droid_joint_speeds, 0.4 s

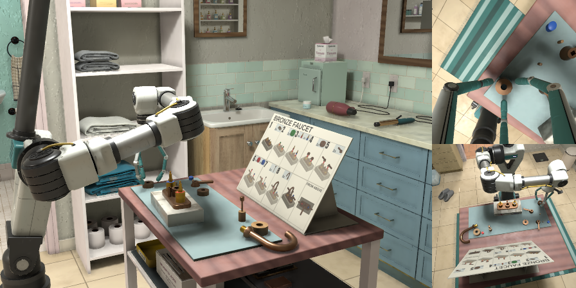R joints 116 0 -90 85 -76 91 -14, 438 189 39, 0 0 -100, 16 -99 0, 55, tips 0 -34 200, 30 17 200, -29 17 200. Torso joints 189. Base. Camera -34 -1403 581, 41 88 -25, 91 -42 -1

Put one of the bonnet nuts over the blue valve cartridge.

[-0.04, 0.00, -0.02, 0.02, -0.04, -0.03, -0.12, 0.69, 0.000, 0.000, 0.000, 0.000, 0.000, 0.000, 0.000, 0.000, 0.000, 0.000, 0.000, 0.000, 0.000]
